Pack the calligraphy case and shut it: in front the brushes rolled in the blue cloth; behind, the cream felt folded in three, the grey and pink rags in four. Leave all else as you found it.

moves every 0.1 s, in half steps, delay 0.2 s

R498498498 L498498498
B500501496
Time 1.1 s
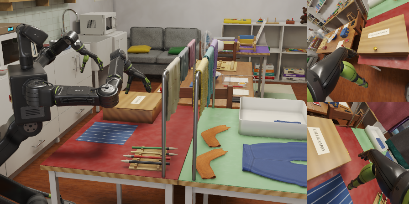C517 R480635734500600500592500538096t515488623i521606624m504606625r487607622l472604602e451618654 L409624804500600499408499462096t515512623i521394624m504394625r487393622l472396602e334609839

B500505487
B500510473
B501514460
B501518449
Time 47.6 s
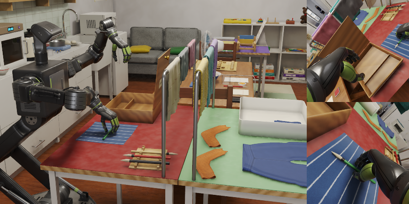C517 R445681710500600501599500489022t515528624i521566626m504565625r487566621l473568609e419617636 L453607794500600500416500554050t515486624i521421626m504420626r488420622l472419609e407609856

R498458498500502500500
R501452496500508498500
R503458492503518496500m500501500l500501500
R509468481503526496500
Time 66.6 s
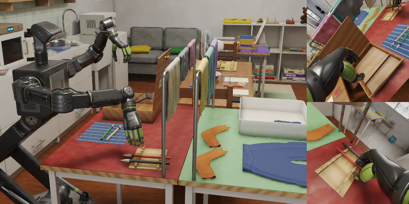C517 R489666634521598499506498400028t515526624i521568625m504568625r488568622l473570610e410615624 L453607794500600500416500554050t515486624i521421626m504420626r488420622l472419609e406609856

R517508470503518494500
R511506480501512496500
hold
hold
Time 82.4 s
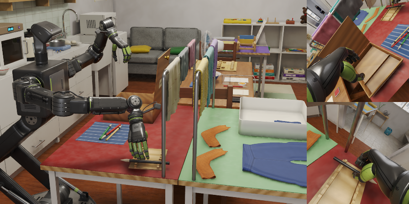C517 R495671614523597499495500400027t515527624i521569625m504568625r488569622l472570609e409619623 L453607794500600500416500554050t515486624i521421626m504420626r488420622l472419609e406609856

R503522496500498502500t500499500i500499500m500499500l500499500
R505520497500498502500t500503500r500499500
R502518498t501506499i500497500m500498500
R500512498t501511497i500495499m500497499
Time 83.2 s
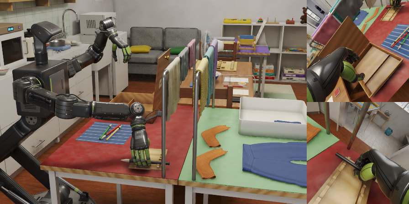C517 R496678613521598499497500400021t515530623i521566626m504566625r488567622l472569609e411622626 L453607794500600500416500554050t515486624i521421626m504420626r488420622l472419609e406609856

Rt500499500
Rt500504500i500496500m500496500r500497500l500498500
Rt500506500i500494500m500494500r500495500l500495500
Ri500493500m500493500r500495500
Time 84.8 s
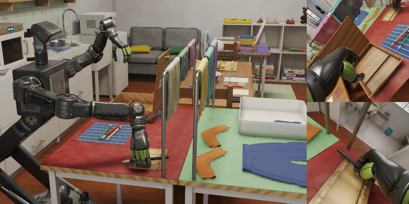C517 R496678613521598499497500400000t516541623i521552625m504551624r488549622l473551609e411622626 L453607794500600500416500554050t515486624i521421626m504420626r488420622l472419609e406609856

hold
hold
R498482500500500502500
R496466501501498504500
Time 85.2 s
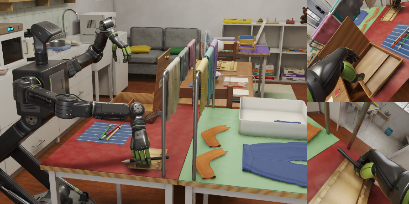C517 R496678613521598499497500400000t516541623i521552625m504550624r488547621l473551609e411622626 L453607794500600500416500554050t515486624i521421626m504420626r488420622l472419609e406609856

R491460503501496506500
R483466507499490508500t500506498i499495499
R470472523499482508500
R457480540501476508500t501507498
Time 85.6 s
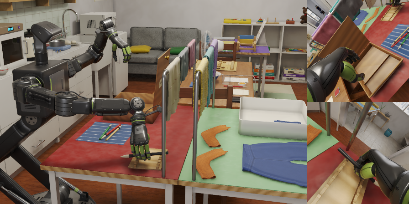C517 R494671615516599500503499400000t516541623i521553625m504550624r488547621l473551609e410618625 L453607794500600500416500554050t515486624i521421626m504420626r488420622l472419609e406609856

R451486553501474508500t501508497i499494498m500499499l500499499
R452490559501472508500t501510496
R460496560499472506500t501511496i500493497m500498499
R470498558499474504500
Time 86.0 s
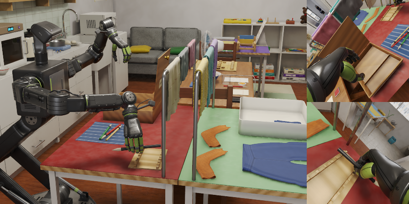C517 R484668627510599502523500403000t516542623i520553625m504550624r488547621l473551609e404616618 L453607794500600500416500554050t515486624i521421626m504420626r488420622l472419609e406609856

R474500559500474502500l501500500
R478500561502472502500
R480500564502472502500
R481500566500472502500
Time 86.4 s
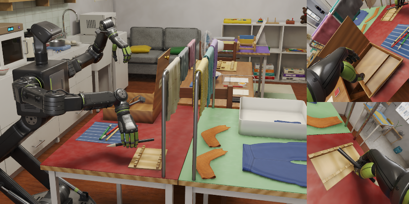C517 R479669638508600503540499408000t516542623i522552625m504549624r488547621l473552609e402615616 L453607794500600500416500554050t515486624i521421626m504420626r488420622l472419609e406609856

R483500568500472502500t501509497
R485500566500474502500
R487502567500474500500
R487502571500472500500
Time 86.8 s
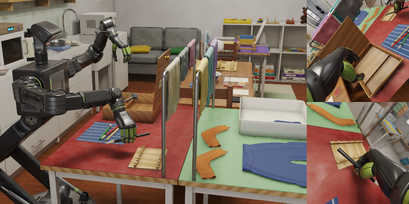C517 R475669653506600504557500418000t516542623i522552625m504549624r488547621l473552609e403615617 L453607794500600500416500554050t515486624i521421626m504420626r488420622l472419609e406609856

R485504568500472502500t501510496
R485502568500472502500
R483502566500474502500
R481502566500474502500
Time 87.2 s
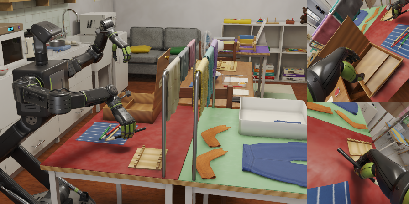C517 R472670670504600504575499434000t516542623i522552625m504549624r488547621l473552609e407615621 L453607794500600500416500554050t515486624i521421626m504420626r488420622l472419609e406609856

R479504566500472502500
R477504565500472502500
R475504565500470502500
R471506566500470500500
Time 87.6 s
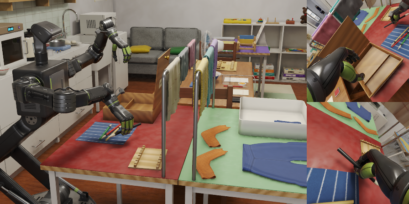C517 R468671683502600504586500449000t516542623i522552625m504549624r488547621l473552609e411615625 L453607794500600500416500554050t515486624i521421626m504420626r488420622l472419609e406609856

R469506568500470500500
R469508566498470502500
R472512562498470502500
R474514559500470500500
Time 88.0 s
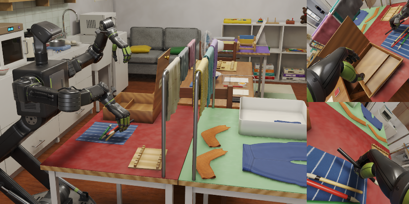C517 R462673698501600503595500469000t516542623i522552625m504549624r488547621l473552609e415616631 L453607794500600500416500554050t515486624i521421626m504420626r488420622l472419609e406609856

R480514547500474500500
R484514534500478500500
R491514521500488500500
R494514511
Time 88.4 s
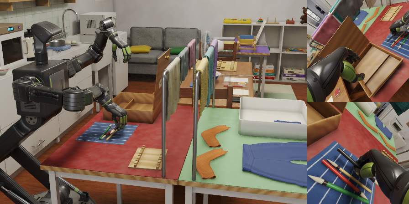C517 R458677709500600502599500489000t516542623i522552625m504549624r488547621l473552609e418618635 L453607794500600500416500554050t515486624i521421626m504420626r488420622l472419609e406609856

R497508504
Rt502510497
R498498500
hold
